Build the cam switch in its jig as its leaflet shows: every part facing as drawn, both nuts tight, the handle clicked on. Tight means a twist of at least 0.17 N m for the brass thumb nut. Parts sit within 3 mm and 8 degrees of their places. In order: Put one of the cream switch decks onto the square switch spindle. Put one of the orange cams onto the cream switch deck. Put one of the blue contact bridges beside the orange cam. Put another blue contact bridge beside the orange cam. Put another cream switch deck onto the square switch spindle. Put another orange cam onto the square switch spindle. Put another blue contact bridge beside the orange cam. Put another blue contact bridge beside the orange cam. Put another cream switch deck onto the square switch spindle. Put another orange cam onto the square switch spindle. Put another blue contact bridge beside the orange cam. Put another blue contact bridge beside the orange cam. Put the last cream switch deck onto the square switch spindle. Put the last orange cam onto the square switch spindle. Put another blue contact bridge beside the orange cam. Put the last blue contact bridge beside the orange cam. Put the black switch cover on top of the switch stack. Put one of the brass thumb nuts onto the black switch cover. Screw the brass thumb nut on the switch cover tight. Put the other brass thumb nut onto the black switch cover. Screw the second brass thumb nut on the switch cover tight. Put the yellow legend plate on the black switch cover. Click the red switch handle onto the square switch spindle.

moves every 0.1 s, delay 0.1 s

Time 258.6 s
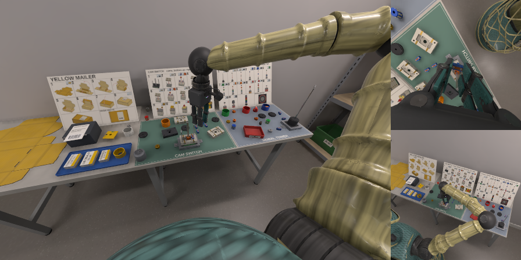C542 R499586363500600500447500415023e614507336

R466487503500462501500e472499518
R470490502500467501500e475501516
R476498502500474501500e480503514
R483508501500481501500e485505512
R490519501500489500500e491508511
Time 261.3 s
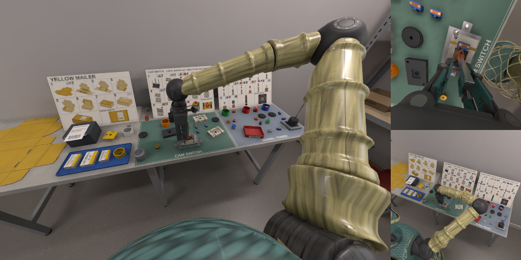C542 R479611365500600500522500402023e593516356

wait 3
R499500500
R499502500500501500500
R499504500
R499504500
hold
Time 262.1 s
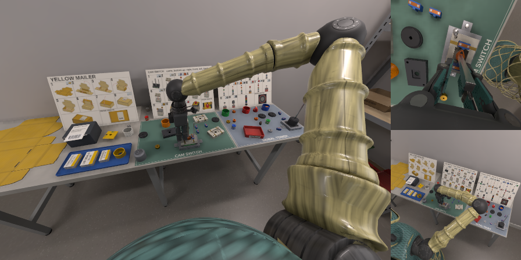C542 R479612365500600500521500402023e593517356

R500501499
hold
hold
R499501500
R499502500
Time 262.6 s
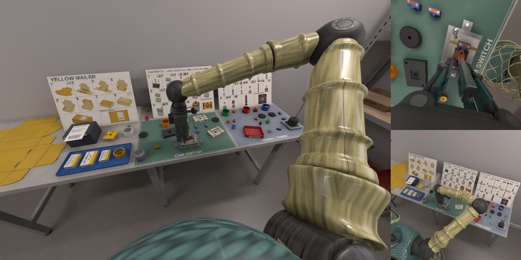C542 R479613365500600500521500402023e592517356

R500502500
R500502500
hold
hold
hold
R500499499500500500514
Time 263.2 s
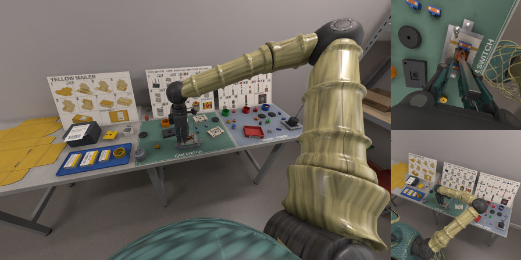C542 R479614365500600500521500402023e592517356

R500500499500500500508
R500500500
hold
hold
hold
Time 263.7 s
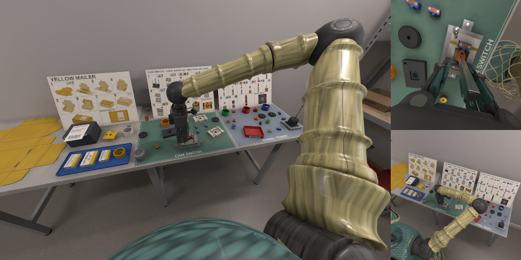C542 R479614365500600500521500402031e592517356

R499489500
R499477500e505493494
R500464500e507490490
R500454500e508486487
R500451500e506484487
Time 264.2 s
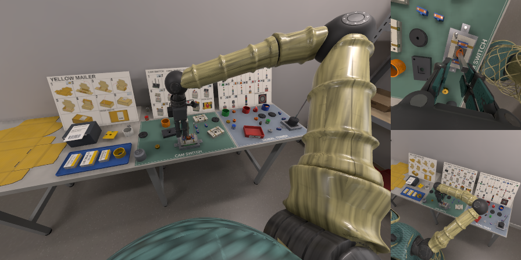C542 R479602365500600500521500402031e594514354

R500455500e505486488
R505466503500498500500e508492490
R512478506500497500540e513499492
R522495510500495500540e521509495
R532511515500493499540e529520497
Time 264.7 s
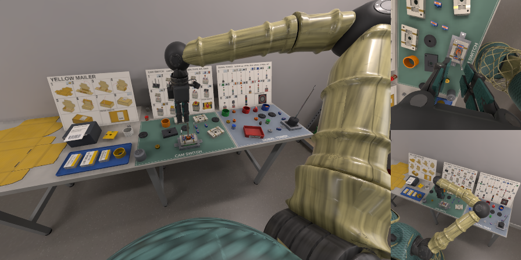C542 R483583367499600500524500403037e600509347

R541521519500491499527e536527495
R546524520500489500500e541531492
R548525520500489500500e541533490
R548525521501489500500e539533488
R547525521501490499500e536532487
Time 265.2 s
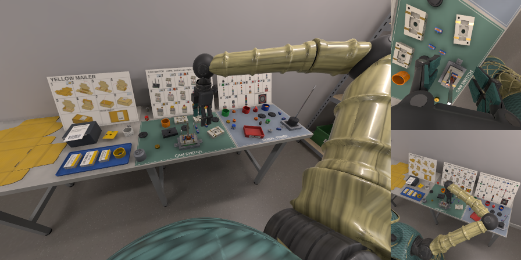C542 R507595378499600500542500409074e620524343

R544524519500491499500e531530487
R533526515500492499500e523526491
R522526510501495500500e515519494
R511522505501497499500e507511498
R504516501
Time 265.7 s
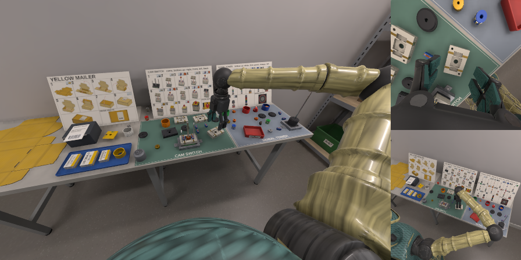C542 R526609386499600500554500416074e635539337

R500508500
R500502500
hold
hold
hold
hold
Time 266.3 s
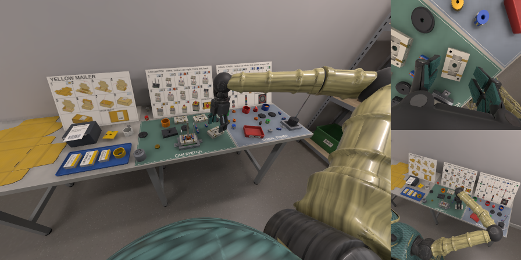C542 R526612386500600500555500416074e635541337

hold
R498507501500500500492
R497514501
R497518501
R499518500
R500515499
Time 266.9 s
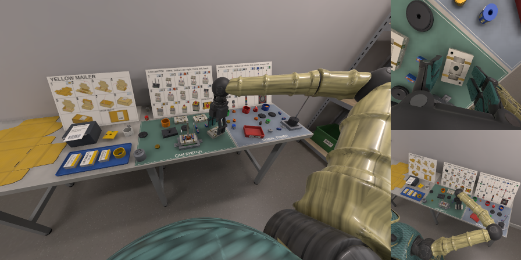C542 R525619387500600500555500416066e634541339

R499511499500500501500
R499506499
R500502500
hold
R500500500500500500478
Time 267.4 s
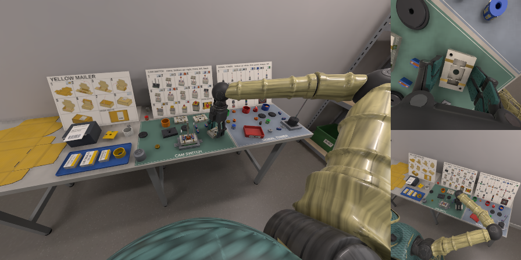C542 R525623387500600500555500416066e634543340

hold
hold
R499500499
hold
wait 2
R500489500
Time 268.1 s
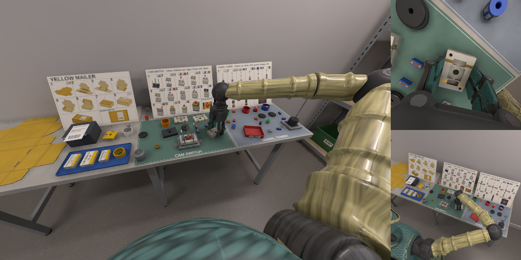C542 R525623387500600500555500416056e634543340

R499477500
R497463499500501500500e500491496
R494454498500502499500e498487497
R485451493500504499500e490480501
R474452487500507500500e481472504
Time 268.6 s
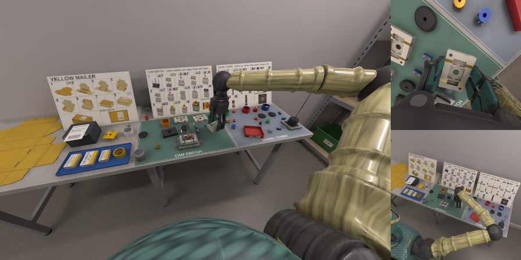C542 R524608386499600500553500416056e634539338

R464459481500509500500e475468507
R458465478499511500500
R455469477499512500500
R456471477499512500500
R460475479500511500500e468472506
